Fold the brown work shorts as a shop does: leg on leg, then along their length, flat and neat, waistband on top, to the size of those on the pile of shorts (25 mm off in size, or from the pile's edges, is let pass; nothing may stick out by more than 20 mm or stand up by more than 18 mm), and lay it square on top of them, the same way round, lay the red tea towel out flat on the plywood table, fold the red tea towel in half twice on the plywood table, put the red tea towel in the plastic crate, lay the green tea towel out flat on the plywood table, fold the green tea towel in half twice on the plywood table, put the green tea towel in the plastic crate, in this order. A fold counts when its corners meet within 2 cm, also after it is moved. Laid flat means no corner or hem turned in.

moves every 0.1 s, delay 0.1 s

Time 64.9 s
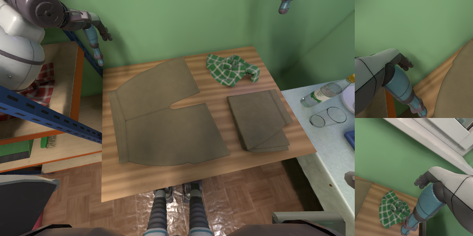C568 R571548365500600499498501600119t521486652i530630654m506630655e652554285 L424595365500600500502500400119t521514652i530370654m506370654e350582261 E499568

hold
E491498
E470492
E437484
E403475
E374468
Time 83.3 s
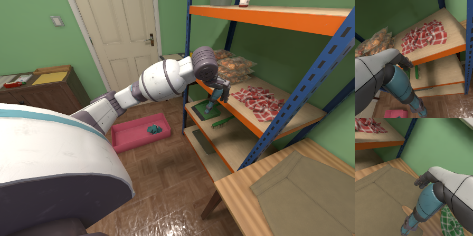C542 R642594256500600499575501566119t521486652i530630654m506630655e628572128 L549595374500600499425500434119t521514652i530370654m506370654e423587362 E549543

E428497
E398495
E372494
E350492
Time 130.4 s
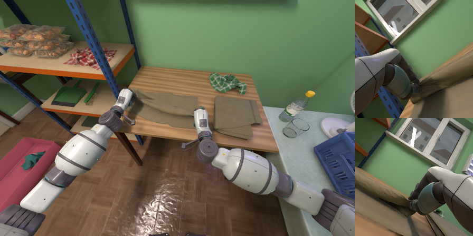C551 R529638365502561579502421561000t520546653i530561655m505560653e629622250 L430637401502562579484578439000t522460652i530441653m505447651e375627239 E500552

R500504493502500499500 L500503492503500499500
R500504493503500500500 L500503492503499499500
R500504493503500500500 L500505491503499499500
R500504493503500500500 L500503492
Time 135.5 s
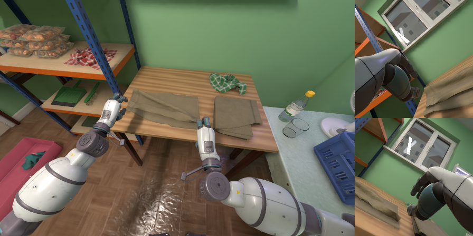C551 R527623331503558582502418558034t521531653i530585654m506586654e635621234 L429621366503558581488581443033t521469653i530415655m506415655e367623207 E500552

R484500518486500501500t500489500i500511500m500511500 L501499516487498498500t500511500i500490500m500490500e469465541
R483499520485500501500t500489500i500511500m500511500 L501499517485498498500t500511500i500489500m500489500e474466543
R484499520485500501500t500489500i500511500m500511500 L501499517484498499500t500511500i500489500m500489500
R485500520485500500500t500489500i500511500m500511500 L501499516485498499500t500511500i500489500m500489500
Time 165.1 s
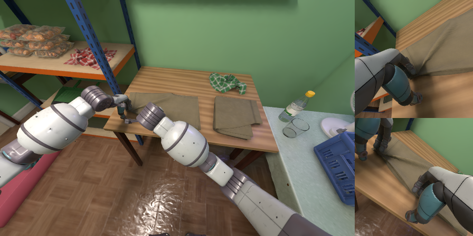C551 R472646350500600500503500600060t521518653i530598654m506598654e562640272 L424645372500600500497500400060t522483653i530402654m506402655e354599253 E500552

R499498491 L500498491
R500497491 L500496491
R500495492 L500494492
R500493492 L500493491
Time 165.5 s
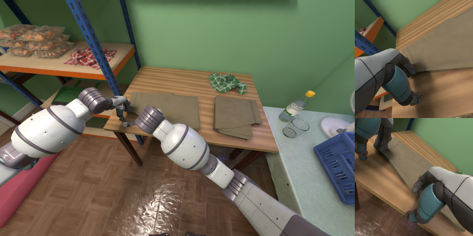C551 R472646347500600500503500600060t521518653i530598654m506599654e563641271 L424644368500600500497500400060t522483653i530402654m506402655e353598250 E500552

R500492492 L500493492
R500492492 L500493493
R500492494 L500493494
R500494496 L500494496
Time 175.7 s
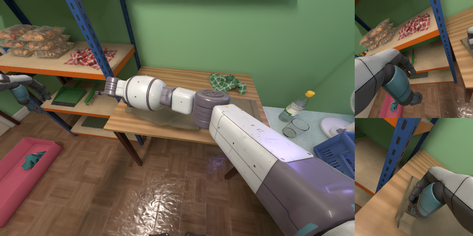C551 R425647398500600503505497600007t521537653i530565655m506565655e529579323 L355597344500600500528500404060t522483653i530402654m506402655e332508212 E500552

Rt502522493i499486494m501493496
Rt504534487i498479490m501490494
Rt504534486i499479490m501490495
hold
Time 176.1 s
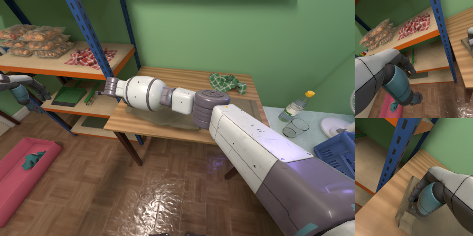C551 R425648398500600503505497600000t520544652i530560654m506558652e529580323 L355597344500600500528500404060t522483653i530402654m506402655e332508213 E500552

R500504501t505532486i498478489m501493497
Ri499477489m501492497
R501505501t506533486
hold
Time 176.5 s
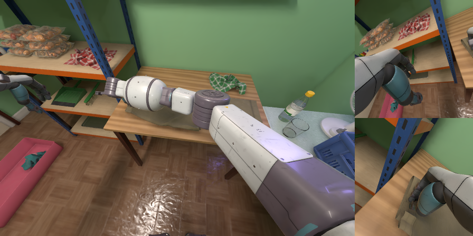C551 R424648398500600503505497600000t520544652i530560654m507557652e528580323 L355597344500600500528500404060t522483653i530402654m506402655e331508213 E500552

Rt506534486
hold
Rm500492495
Rt506535485
R501504501
Rm502494497
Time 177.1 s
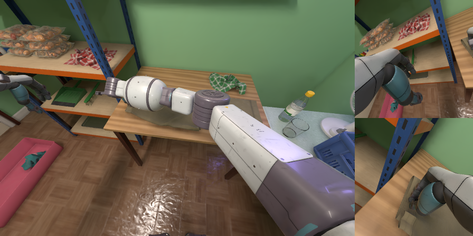C551 R424648398500600503505497600000t520545652i530560654m505555651e528580323 L355597344500600500528500404060t522483653i530402654m506402655e331508213 E500552

hold
Ri498477488
hold
hold
R501502501m501493496
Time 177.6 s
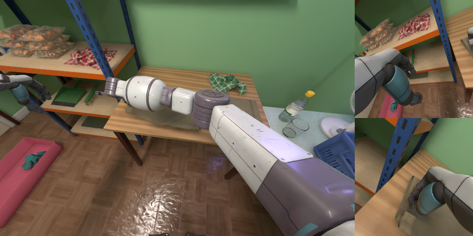C551 R425648398500600503505497600000t520546652i531560654m506556652e529580323 L355597344500600500528500404060t522483653i530402654m506402655e331508213 E500552

R501499501500500501500
R502495501499500502500
R502492501499500503500i497476488
R502489500
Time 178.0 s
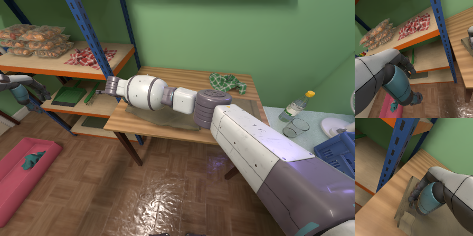C551 R425646397499600502505498600000t520551651i531558653m505555652e530580323 L355597344500600500528500404060t522483653i530402654m506402655e332508212 E500552

R502488500500501503500t506526487
R502488500499501503500t506526488
R503489500499500503500
R502490500499500502500e507491505
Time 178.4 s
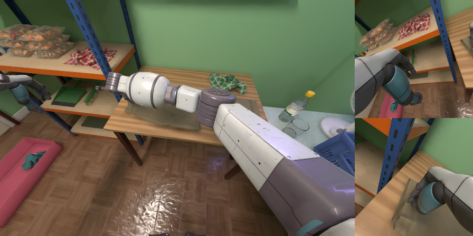C551 R426642398495600502506499600000t519553650i531559654m505556652e533579324 L355597344500600500528500404060t522483653i530402654m506402655e332508212 E500552

R502491500499500502500e507487506
R501492500e505487505
R501494500499500501500e504490504
Re502493503
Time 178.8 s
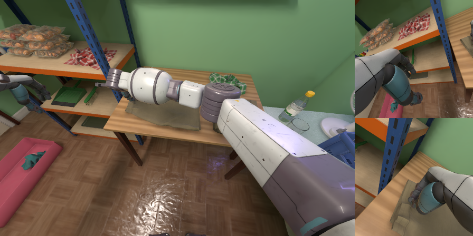C551 R426638398492600501506499600000t519553650i531559654m505556652e536575326 L355597344500600500528500404060t522483653i530402654m506402655e332508212 E500552

hold
Rt506525488i498483490m502497496
hold
Rt506526488i498482490
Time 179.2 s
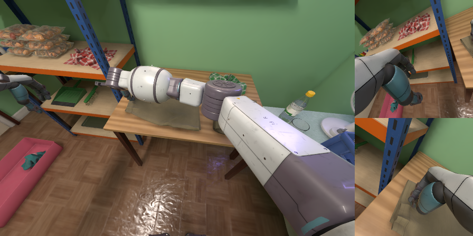C551 R426637397492600500506500600000t519553650i530560654m506558652e536573326 L355597344500600500528500404060t522483653i530402654m506402655e332508212 E500552

Rt505521490i499483491m500496497
R500500500500498500500t504515493i499488494m499499499
R500498500500495500500t503496499i502506500m499512502
R500495500501491499500t502471503i503530503m497533505
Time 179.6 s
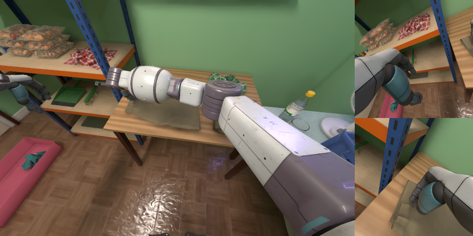C551 R426637397492600500504500600000t519554649i529563654m505560652e537573326 L355597344500600500528500404060t522483653i530402654m506402655e332508212 E500552

R500493500501486499500t501464504i503539504m499537504
R500494499500483499500t500469503i500526501m500524501
R501495500500483499500i499511498m502511498
R500495499500483499500e512492504
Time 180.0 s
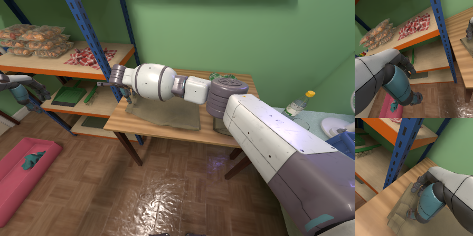C551 R426635397494600500485499599057t520519653i532598657m504597656e541572327 L355597344500600500528500404060t522483653i530402654m506402655e332508212 E500552

R499495500501482498500t501499500i499501499
R500496500501482499500
R500497500500483499500m500499500
R500498500500483499500
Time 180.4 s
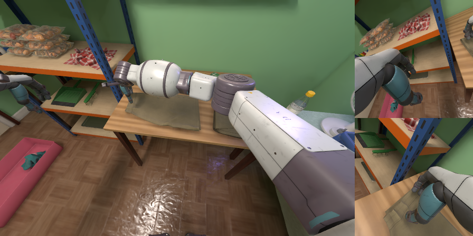C551 R426633397496600500461499592062t521517653i530599655m505600655e545569329 L355597344500600500528500404060t522483653i530402654m506402655e332508212 E500552

R500498500500483499500i500499500m501499500
R500499499500483499500
R500499499500483499500e505494502
R499499499500482499500
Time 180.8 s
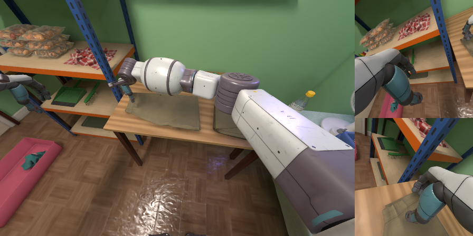C551 R426632397498600500440499580061t521517653i530598655m506599655e548568329 L355597344500600500528500404060t522483653i530402654m506402655e332508212 E500552

R500499500501482499500
R500501500500483500500
R500502500500483500500
R500503500500483501500
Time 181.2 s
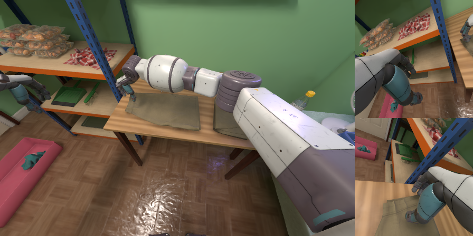C551 R426632397500600500422500563061t521517653i530598655m506599655e549566329 L355597344500600500528500404060t522483653i530402654m506402655e332508212 E500552

R500503499500482501500
R501506499500482501500
R500506499500483501500e493505499
R500508499500483500500
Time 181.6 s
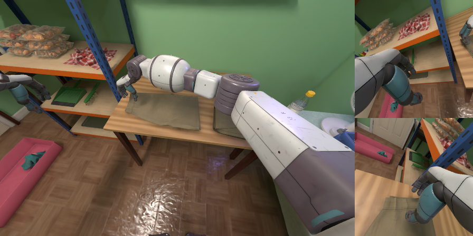C551 R426634396498600501409498541061t521517653i530598655m506599655e548569329 L355596344500600500528500404060t522483653i530402654m506402655e332508212 E500552

R500508500500483500500
R500509499500483501500
R500509500500484501500e487505497
R500508499500486500500e487499499
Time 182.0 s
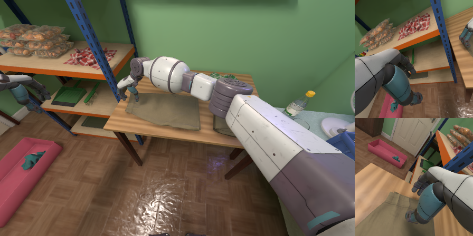C551 R426637396497600500402497518061t521517653i530598655m506599655e544572327 L355597344500600500528500404060t522483653i530402654m506402655e332508212 E500552

R501506500500490500500e489495500
R500504500500494500500e493496500
R500501500500497500500
hold
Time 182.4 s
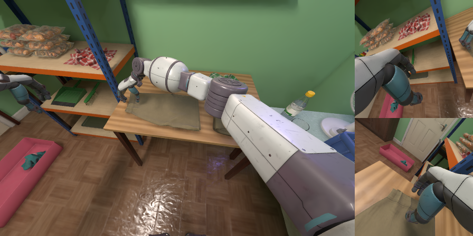C551 R426639396497600500400497506061t521517653i530598655m506599655e540571327 L355597344500600500528500404060t522483653i530402654m506402655e332508212 E500552

hold
hold
R500502500500500499500
R500505500500500498500
R499507500500500496500
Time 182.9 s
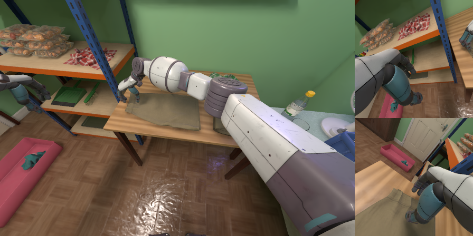C551 R426640396498600500400498505061t521517653i530598655m506599655e539571327 L355597344500600500528500404060t522483653i530402654m506402655e332508212 E500552

R499508500500501495500
R499508500500501496500
R499509499500500497500
R500509500
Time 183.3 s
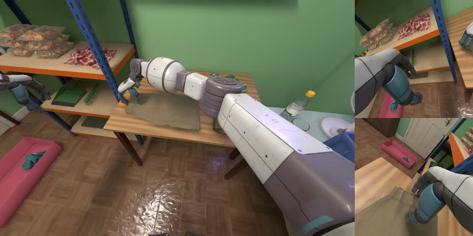C551 R426643396503600500400503506061t521517653i530598655m506599655e536571327 L355597344500600500528500404060t522483653i530402654m506402655e332508212 E500552

R500508500
R500506500
R500504500
hold
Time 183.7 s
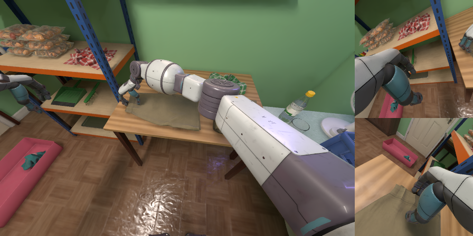C551 R426646396504600500400504506061t521517653i530598655m506599655e534572326 L355597344500600500528500404060t522483653i530402654m506402655e332508212 E500552

hold
hold
R500501500
R500503500
R500505500
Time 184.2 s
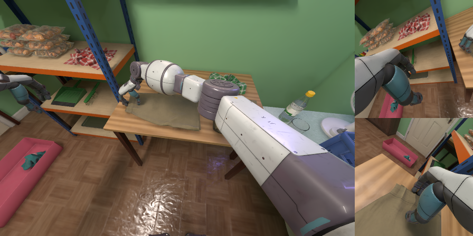C551 R426647396504600500400504506061t521517653i530598655m506599655e534572326 L355597344500600500528500404060t522483653i530402654m506402655e332508212 E500552

R500505500
R500505500
R501505500t500501500i500500499
R501505500m499500500
